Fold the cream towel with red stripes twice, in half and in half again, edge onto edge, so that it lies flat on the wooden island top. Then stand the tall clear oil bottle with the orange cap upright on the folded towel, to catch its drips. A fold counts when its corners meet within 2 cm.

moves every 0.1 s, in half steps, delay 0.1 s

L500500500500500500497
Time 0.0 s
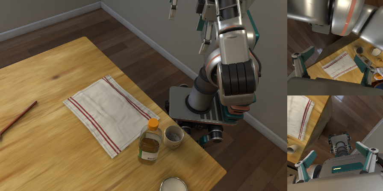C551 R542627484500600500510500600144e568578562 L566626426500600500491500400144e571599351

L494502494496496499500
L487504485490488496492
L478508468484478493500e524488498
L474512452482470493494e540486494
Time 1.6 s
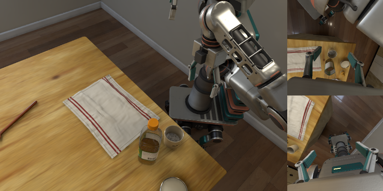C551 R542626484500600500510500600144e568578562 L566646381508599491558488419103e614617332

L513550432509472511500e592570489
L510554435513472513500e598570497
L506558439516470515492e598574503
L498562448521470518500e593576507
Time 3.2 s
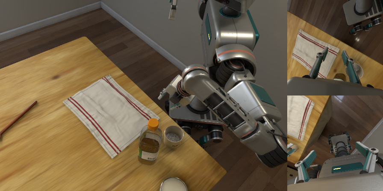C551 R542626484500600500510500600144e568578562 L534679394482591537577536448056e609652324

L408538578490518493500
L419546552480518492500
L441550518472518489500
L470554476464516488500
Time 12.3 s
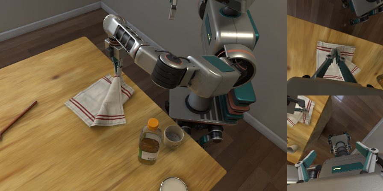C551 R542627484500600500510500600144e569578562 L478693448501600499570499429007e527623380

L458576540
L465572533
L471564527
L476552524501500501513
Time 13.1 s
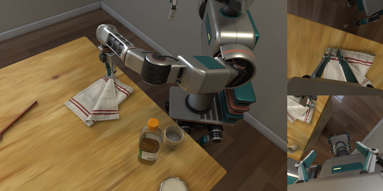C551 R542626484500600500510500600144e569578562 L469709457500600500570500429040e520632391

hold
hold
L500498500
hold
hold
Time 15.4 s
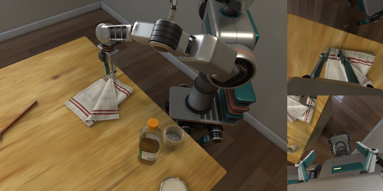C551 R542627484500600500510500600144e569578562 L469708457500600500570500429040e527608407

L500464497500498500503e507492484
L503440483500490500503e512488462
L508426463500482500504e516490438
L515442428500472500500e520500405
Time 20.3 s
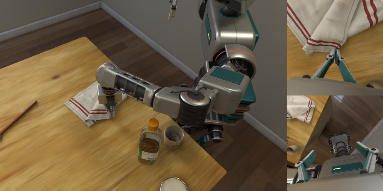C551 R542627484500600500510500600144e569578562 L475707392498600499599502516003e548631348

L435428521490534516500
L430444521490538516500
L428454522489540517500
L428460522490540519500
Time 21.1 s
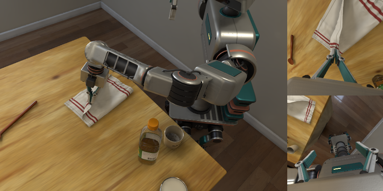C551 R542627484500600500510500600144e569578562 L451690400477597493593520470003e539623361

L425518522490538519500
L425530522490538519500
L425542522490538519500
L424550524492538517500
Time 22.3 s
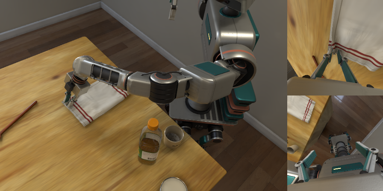C551 R542626484500600500510500600144e569577562 L422709409457590498566530431031e526638373

L500506500
L494500506
L487492513
L479480521
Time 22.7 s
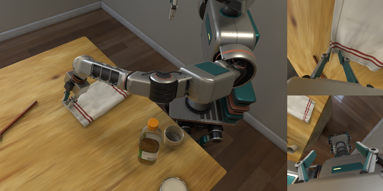C551 R542627484500600500510500600144e569578562 L422709409457590498566530431032e525638374

L473474527
L475484529
L478502526
L482520519
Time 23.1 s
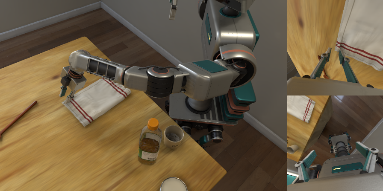C551 R542626484500600500510500600144e569578562 L418706414457590498566530432032e522638381

L485524513
L490518507
hold
hold
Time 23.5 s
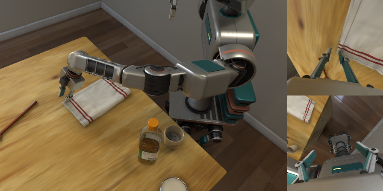C551 R542626484500600500510500600144e569578562 L416709415457590498566530431032e521640383

hold
L500486500500498500500
L503466500501494499503
L520440505504480496500
L543426514506466491507
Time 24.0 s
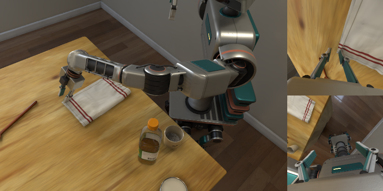C551 R542627484500600500510500600144e569578562 L416706416457590497568530433034e521637384

L574440525511448489500
L598468534514438486503e520442491
L612492537515430484500
L618498540517428483503
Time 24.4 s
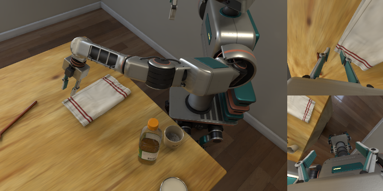C551 R542627484500600500510500600144e569578562 L428697420464593492585529457042e524628382

L619500541518428481500
L619500541518428481504
L619504541518428481500
L619502541518428481503
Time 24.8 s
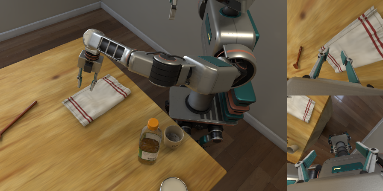C551 R542627484500600500510500600144e569578562 L447697426477597489597523498049e527623379

L621502542518428481500
L621500542518428481503
L619502541518428481500
L614500541517430483500
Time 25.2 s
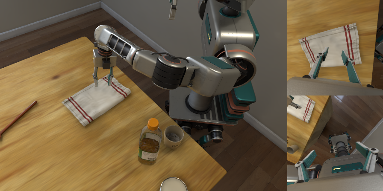C551 R542627484500600500510500600144e569578562 L467697433490599493591512539055e530622375

L597500536514440486500
L575500529511454489500
L545502516508474491500
hold
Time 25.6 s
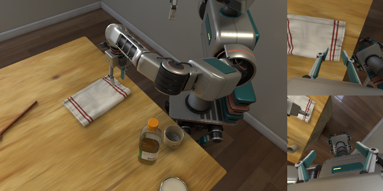C551 R542627484500600500510500600144e569578562 L483697439498600499574502567055e532624370

L506502503503496497500
L501500501
hold
hold
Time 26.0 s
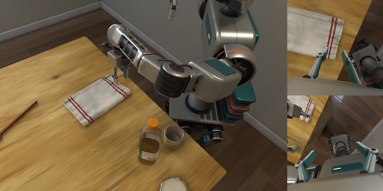C551 R542627484500600500510500600144e569578562 L484697439500600500572500570055e532624370

L494510506499500501500
L487520513496500504493
L478538526493498507500
L474550533490498510500
L478554529
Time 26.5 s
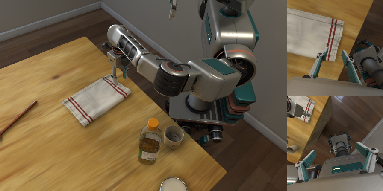C551 R542627484500600500510500600144e569578562 L482701442498600498571503570048e529625374

L485552519494500506500
L493544507
L497538503499500501488
L496526499
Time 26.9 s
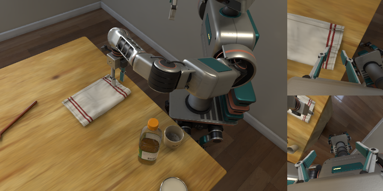C551 R542627484500600500510500600144e569578562 L480709445495600494571508570044e526629378

L493514493501500501488
L490508490
L487508487500500500488
L486508486
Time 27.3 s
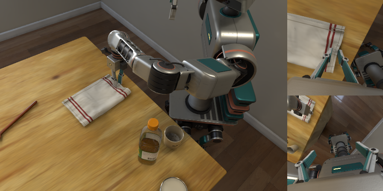C551 R542626484500600500510500600144e569578562 L479711444494600495571508570020e526630377

L487508487499500501494
L489508486499500501494
L490508487500500500495
L491508489
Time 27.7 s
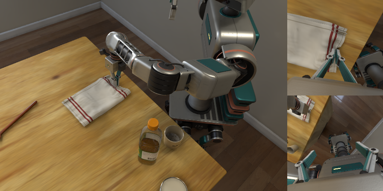C551 R542626484500600500510500600144e569578562 L477712443494600494571508570003e526630377

hold
hold
hold
hold
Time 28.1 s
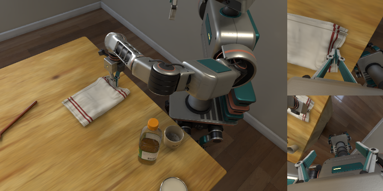C551 R542627484500600500510500600144e569578562 L476712442494600495571508570002e526630376

hold
L504508504
L510506510
L514506514
L517506517500500500518
L516502513
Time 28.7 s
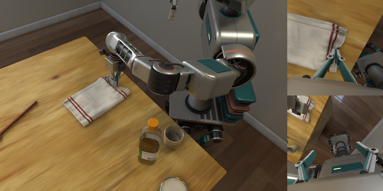C551 R542627484500600500510500600144e569578562 L477712443494600494571508570002e526630377

L510496507500500500538
L506488503
L501482501500500497521
L501472501
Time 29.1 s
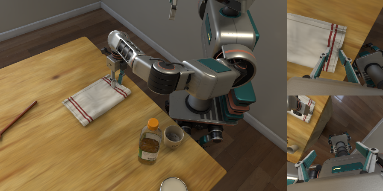C551 R542627484500600500510500600144e569578562 L479710444494600494571508570048e526629377

L500464500500500500508
L500460500
L500462500
L500474500
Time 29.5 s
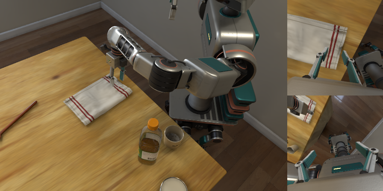C551 R542626484500600500510500600144e569578562 L479704444494600494571508570056e527626377

hold
hold
hold
L507510507503502497493
L514522511506502494491
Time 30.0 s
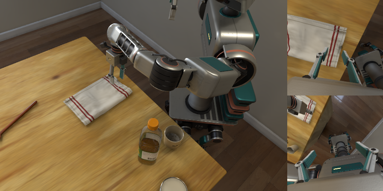C551 R542627484500600500510500600144e569578562 L479702444494600494571508570056e527625377

L517534511507502493500
L513542507
L507542504503502497500
L503538503501502499488
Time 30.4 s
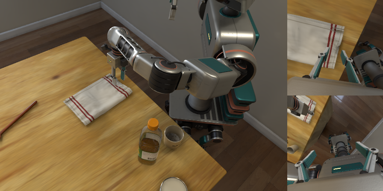C551 R542627484500600500510500600144e569578562 L481708446497600497571504570047e526629377

L497526497
L493514493500500500488
L490508490
L490506490500500500490
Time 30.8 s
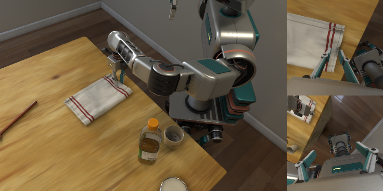C551 R542626484500600500510500600144e569578562 L481711445497600497572504569023e526631376

L489508489500500500490
L489508489500500500493
L489508486500500500494
L489510486
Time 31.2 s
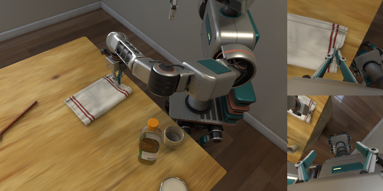C551 R542626484500600500510500600144e569578562 L479711444497600498572504569006e526631376

hold
L494510492
L497510494499500499490
hold
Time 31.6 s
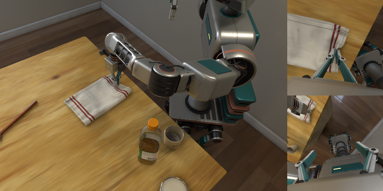C551 R542627484500600500510500600144e569578562 L478711443497600498572504569006e526631376

hold
hold
hold
hold
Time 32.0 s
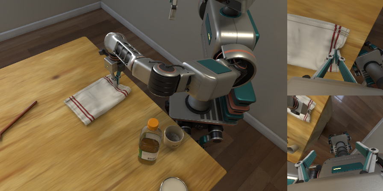C551 R542627484500600500510500600144e569578562 L477711443497600497572504569003e526631376

L496496493
L491476486
L480444478500498500500
L473420473
L477432478
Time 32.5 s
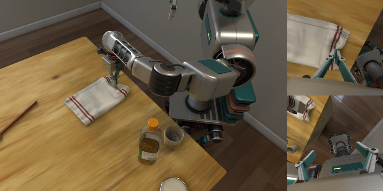C551 R542626484500600500510500600144e569578562 L475704440497600498572504570003e528628375

L489462486
hold
L499498499
hold
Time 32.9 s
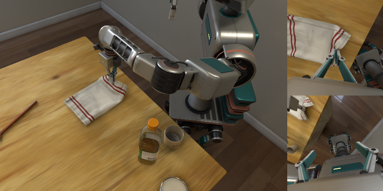C551 R542627484500600500510500600144e569578562 L473699438497600498572504570003e528625375

hold
hold
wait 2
L477472478500502503500
L454446455
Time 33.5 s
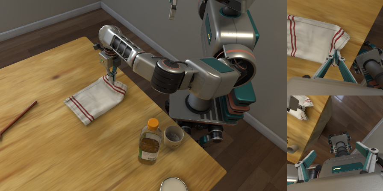C551 R542626484500600500510500600144e569578562 L473699438497600497572504570003e529625375

L431428433501500504500
L421434423501500504500
L414456416500500506500
L410482412500500506500
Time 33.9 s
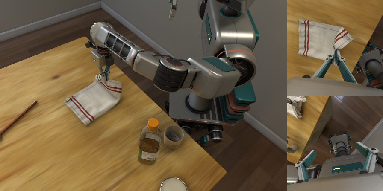C551 R542626484500600500510500600144e569578562 L462689428495600499572504569003e530622375

L410516412499500507500
L414544413
L421562420499500507500
L428572430500500506500
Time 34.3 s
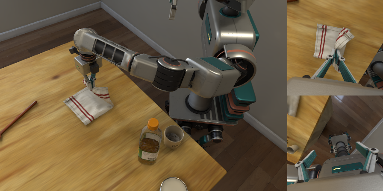C551 R542627484500600500510500600144e569578562 L448691413493600499572506569003e527627376

L443574444
L454572455
L466562466499500504500
L473550473500500503517
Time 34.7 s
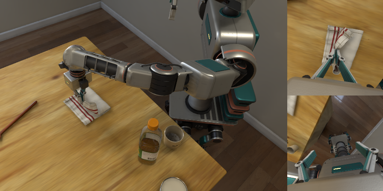C551 R542627484500600500510500600144e569578562 L438703404491600499572507569003e524635379

L481530482
L487514487499500501537
L489500492
L491494494
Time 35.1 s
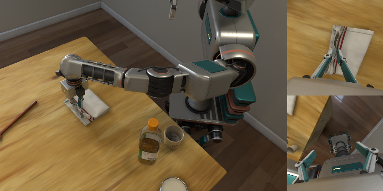C551 R542627484500600500510500600144e569578562 L435708401490600499572507569040e523638380

L494494494
hold
hold
hold
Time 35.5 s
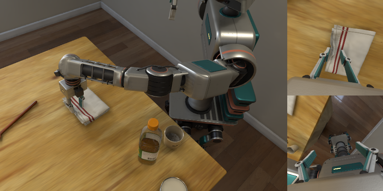C551 R542627484500600500510500600144e569578562 L434707400490600499572508569040e522637381

L500482500
L503464497500500497482
L522460483496500487500
L545470468491500475467
L563490453488498463500
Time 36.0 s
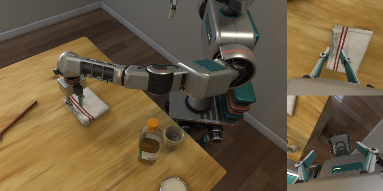C551 R542626484500600500510500600144e569578562 L436702398494600498572506569036e522634382

L567508445487498459473
L553532446488498466500
L535548450491500477500
L518554459
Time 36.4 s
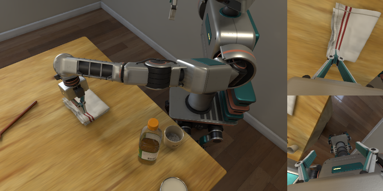C551 R542627484500600500510500600144e569578562 L445704390514599491571496570000e520637387

L508548469
L504532482
L500514492
L500490497
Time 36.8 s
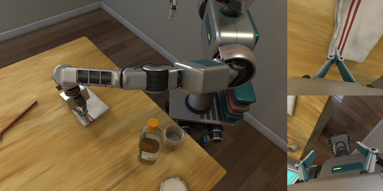C551 R542627484500600500510500600144e569578562 L447711385517598490571495570000e520640386

L497474500
L487454513500500506500
L475442534504500513500
L456454563506500523500
